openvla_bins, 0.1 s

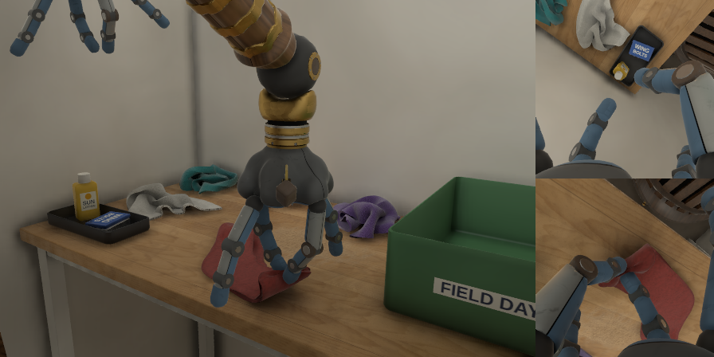R 24 129 644, -1 97 24, -68 -18 71, 1, tips 0 -10 179, 115 0 177, -5 10 178, -116 0 177. L -317 -256 847, 11 91 41, 70 23 -68, 41, tips 0 30 179, 146 0 158, 0 -30 179, -144 0 160. Base. Camera 339, 0 -97 -25

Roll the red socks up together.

128 128 128 128 128 128 0 128 128 128 128 128 128 128 128 128 128 128 128 128 128 128 128 128 128 53 128 128 128 128 128 128 128 128 128 128 128 128 128 128 128
